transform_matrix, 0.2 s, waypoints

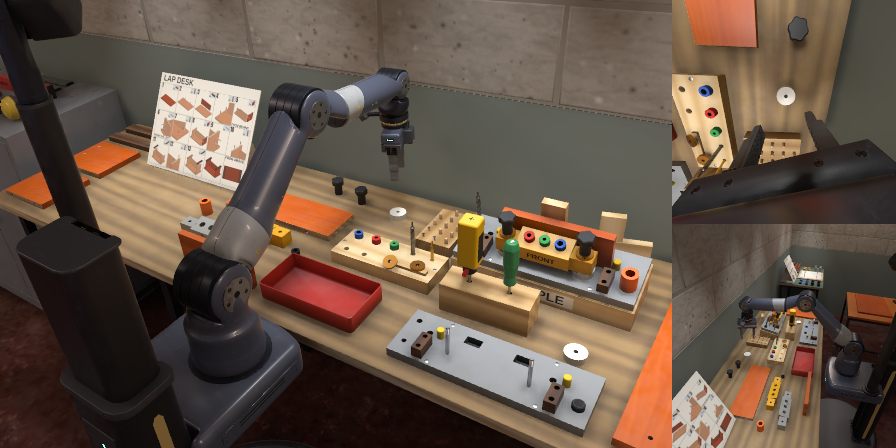R 685 -11 148, 0 -3 -100, 94 34 -1, 60. Base. Camera -488 -740 899, 65 53 -55, 58 -81 -9
matrix: -0.337 0.942 0.002 0.685 0.941 0.336 -0.029 -0.011 -0.028 -0.008 -1.000 0.148; gripper: 0.060
base: 0.000 0.000 0.000

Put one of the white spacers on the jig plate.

matrix: -0.287 0.958 0.006 0.689 0.958 0.287 -0.011 -0.005 -0.012 0.002 -1.000 0.090
